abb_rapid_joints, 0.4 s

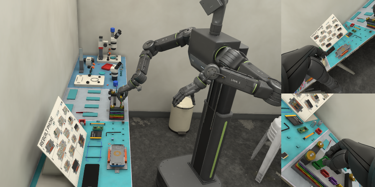R joints 54 43 -90 99 13 -65 89, 537 -190 127, 9 -5 -99, 98 -19 10, 0, tips 13 35 104, 19 45 105, 5 44 105, -9 36 47, -18 35 43. L joints 129 101 -121 138 76 -67 26, 387 323 387, 0 0 -100, -97 25 0, 81, tips 13 10 103, 18 -89 104, 3 -90 105, -11 -90 102, -24 -88 86. Torso joints 866. Base. Camera 991 1235 1016, -33 -81 -48, -94 34 7
T_ROB_R: MoveAbsJ [54.4,43.3,-89.7,98.9,13.5,-65.3,89.2], vmax, fine, tool0;
T_ROB_R: g_MoveTo 0.0;
T_ROB_R: Set_thumb [13.3,34.6,103.8];
T_ROB_R: Set_index [18.8,45.3,104.9];
T_ROB_R: Set_middle [5.3,44.2,105.5];
T_ROB_R: Set_ring [-8.7,36.0,47.1];
T_ROB_R: Set_little [-18.5,35.4,42.6];
T_ROB_L: MoveAbsJ [129.0,101.1,-120.7,137.9,75.5,-66.6,25.9], vmax, fine, tool0;
T_ROB_L: g_MoveTo 80.6;
T_ROB_L: Set_thumb [12.6,10.3,103.3];
T_ROB_L: Set_index [17.7,-89.1,104.2];
T_ROB_L: Set_middle [3.3,-89.6,105.2];
T_ROB_L: Set_ring [-10.5,-90.1,102.1];
T_ROB_L: Set_little [-23.6,-87.9,85.7];
Set_torso [866.4];
Set_base [0.0,0.0,0.0];

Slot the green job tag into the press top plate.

T_ROB_R: MoveAbsJ [53.2,42.5,-89.8,97.0,12.3,-64.1,89.8], vmax, fine, tool0;
T_ROB_R: Set_thumb [15.6,66.7,84.8];
T_ROB_R: Set_index [15.7,28.3,96.1];
T_ROB_R: Set_middle [3.8,26.3,93.7];
T_ROB_R: Set_ring [-8.8,36.2,47.1];
T_ROB_R: Set_little [-18.2,35.5,42.6];
